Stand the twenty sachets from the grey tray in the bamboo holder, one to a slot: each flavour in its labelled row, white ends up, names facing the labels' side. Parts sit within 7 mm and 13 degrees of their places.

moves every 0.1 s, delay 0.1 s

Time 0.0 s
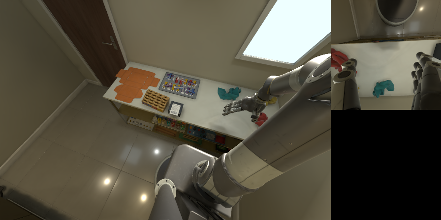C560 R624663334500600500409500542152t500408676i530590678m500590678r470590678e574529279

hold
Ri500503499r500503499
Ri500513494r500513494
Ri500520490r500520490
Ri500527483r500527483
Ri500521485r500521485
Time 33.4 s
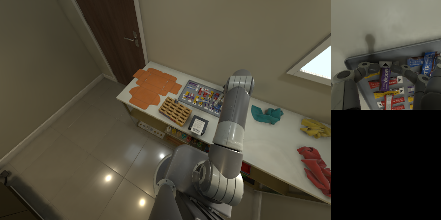C560 R635710397496600495432494427024t500474658i530625657m500521661r470624657e582594333

Ri500493506r500493505
Rt500502500m500497499r500493506
Ri500495504r500494505
Ri500495504r500495504
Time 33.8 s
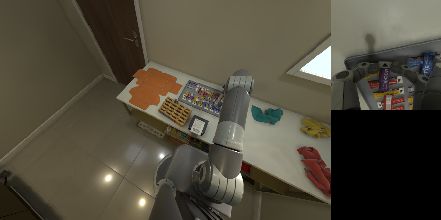C560 R635710397496600495432494427024t500473657i530619662m500521660r470619662e582594333

R500500500i500495504
R500495500
R499488500
R497478503502500499500
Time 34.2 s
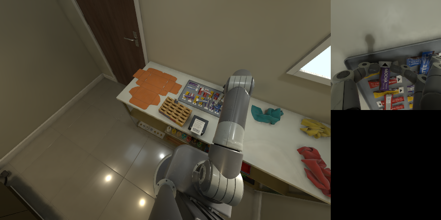C560 R635710397495600495432493427023t500474658i530615665m500520660r470615665e582594333

R493468506504499499500
R485458511509496499500e480458491
R477453514515493497500
R471456513518491495500e470441479
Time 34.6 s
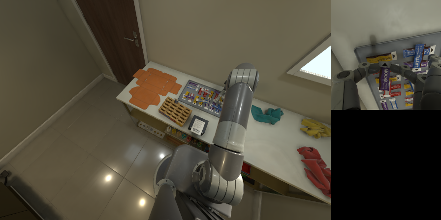C560 R630693401498600506435503424023t500474658i530614666m500520660r470614665e574574328

R467463511519490493500e469446476
R463470509519490490500e466452474
R459473506519490488500e466457472
R458477502516490486500
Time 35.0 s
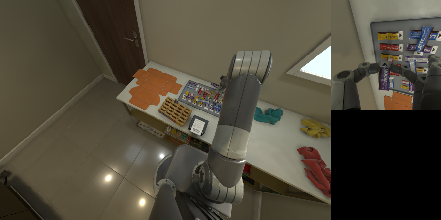C560 R617679406506595532448530420023t500474658i530613666m500520660r470614665e563557321

R460483501513491484500
R460486501511492484500
R459487500509492482500
R458487499508492481500
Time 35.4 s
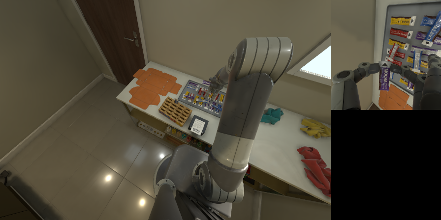C560 R598670408520582553470557423023t500474658i530613666m500520660r470614665e555542308

R460490498507492481500
R464492498505493481500
R465493498504493481500
R465494498503493481500
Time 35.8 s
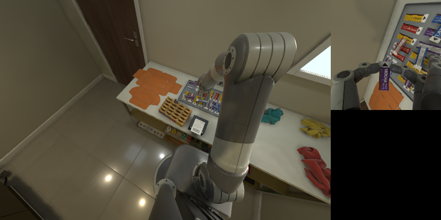C560 R579664407537567565501570428023t500474658i530613666m500520660r470614665e542539304

R465494497502494480500
R463494496502494478500
R459494495502494476500
R456495494501494474500
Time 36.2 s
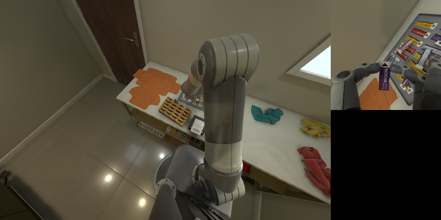C560 R563661406548551571531566432023t500474658i530613666m500520660r470614665e526542305

R451495492500495470500
R447494490499496466500
R444495486497496463500
R444497483495497463500
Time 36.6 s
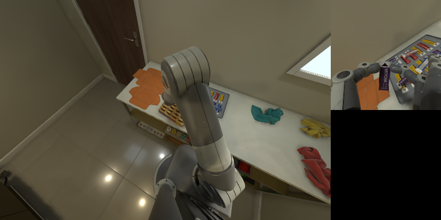C560 R544658403559530575560546435023t500474658i530613666m500520660r470614665e509550305

R445499480493497464500
R447502477492497467500
R455509477492496475500
R464517480493496485500
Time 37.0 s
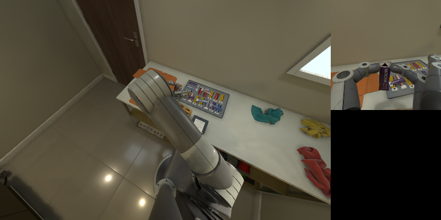C560 R517657392563503577577496437023t500474658i530613666m500520660r470614665e484566299

R479523488496497493500
R492523496498499498500
R499514500
R501505501
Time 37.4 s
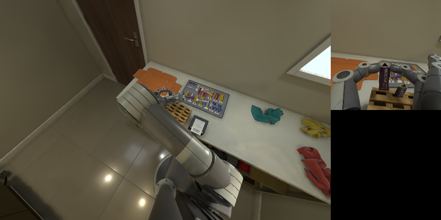C560 R509666388561502579578484440023t500474658i530613666m500520660r470614665e479573299

hold
R500500500
hold
R500503500501499499500
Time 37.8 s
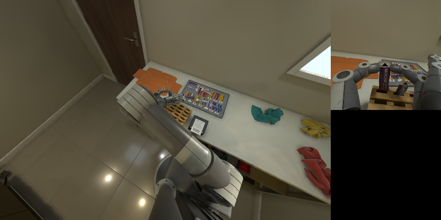C560 R509667388561502579578484440023t500474658i530613666m500520660r470614665e479573299

R499507501502499499500
R496508503
R494507504
R499507501502500502500
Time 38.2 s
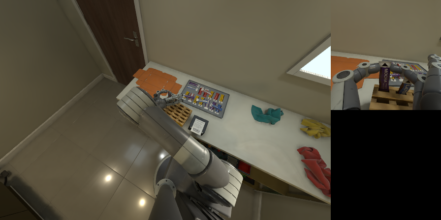C560 R508670389560500580579485440023t500474658i530613666m500520660r470614665e477578300

R504508497504500505500
R508512494505500508500
R508514493506500508500
R506514495504500505500
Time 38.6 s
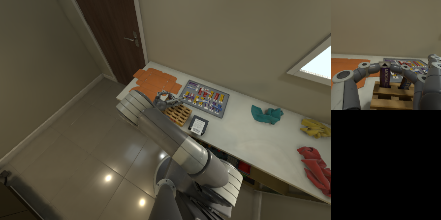C560 R510674388560500580580495440023t500474658i530613666m500520660r470614665e475580300

R503513497502500502500
R501507499501500501500
hold
R500500500
